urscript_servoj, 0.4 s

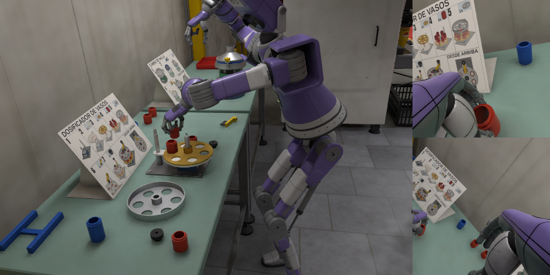R joints 149 90 -70 130 -80 103 -139, 328 -331 423, 0 0 -100, 100 -1 0, 46, tips 15 16 124, 23 77 126, 7 77 125, -10 41 66. L joints 104 3 -103 95 38 -81 118, 488 -132 78, 4 -20 -98, -98 -20 0, 38, tips 15 -20 124, 23 -73 125, 7 -73 125, -10 -40 60. Torso joints 438. Base. Camera 475 1312 713, -8 -90 -43, -99 13 -8
servoj([2.5934, 1.5742, -1.2218, 2.2651, -1.3916, 1.7936, -2.4272]) # right
rq_move(132) # right
set_thumb([0.015, 0.016, 0.124]) # right
set_index([0.023, 0.077, 0.126]) # right
set_middle([0.007, 0.077, 0.125]) # right
set_ring([-0.010, 0.041, 0.066]) # right
servoj([1.8138, 0.0572, -1.8034, 1.6598, 0.6625, -1.4090, 2.0611]) # left
rq_move(153) # left
set_thumb([0.015, -0.020, 0.124]) # left
set_index([0.023, -0.073, 0.125]) # left
set_middle([0.007, -0.073, 0.125]) # left
set_ring([-0.010, -0.040, 0.060]) # left
set_torso([0.438])
set_base([0.000, 0.000, 0.0000])

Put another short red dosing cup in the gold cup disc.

servoj([2.5958, 1.5725, -1.2193, 2.2631, -1.3903, 1.7967, -2.4274]) # right
servoj([1.9416, 0.3103, -1.8006, 1.9587, 0.7146, -1.2574, 1.8523]) # left
rq_move(193) # left
set_thumb([0.016, -0.031, 0.122]) # left
set_index([0.023, -0.068, 0.124]) # left
set_middle([0.007, -0.067, 0.124]) # left
set_ring([-0.010, -0.041, 0.057]) # left
set_torso([0.437])
set_base([0.000, 0.000, -0.0002])
